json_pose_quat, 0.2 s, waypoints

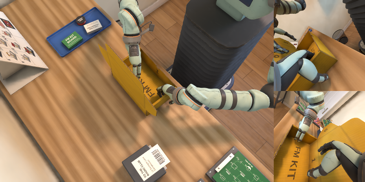R 526 -39 124, 9 3 -100, 58 81 8, 61, tips 13 3 105, 18 76 106, 4 76 106. L 487 106 28, 12 0 -99, -2 100 0, 35, tips 13 -16 104, 18 -63 105, 3 -63 105. Base. Camera 815 319 979, -25 -31 -92, -76 65 -1
{"right": {"position": [0.526, -0.039, 0.124], "rotation": [0.038, 0.305, 0.951, 0.029], "gripper": 0.061, "thumb": [0.013, 0.003, 0.105], "index": [0.018, 0.076, 0.106], "middle": [0.004, 0.076, 0.106]}, "left": {"position": [0.487, 0.106, 0.028], "rotation": [0.061, -0.010, 0.998, -0.001], "gripper": 0.035, "thumb": [0.013, -0.016, 0.104], "index": [0.018, -0.063, 0.105], "middle": [0.003, -0.063, 0.105]}, "base": [0.000, 0.000, 0.000]}

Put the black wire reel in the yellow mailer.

{"right": {"position": [0.525, -0.090, 0.121], "rotation": [0.034, 0.359, 0.932, 0.025]}, "left": {"position": [0.487, 0.105, 0.028]}}
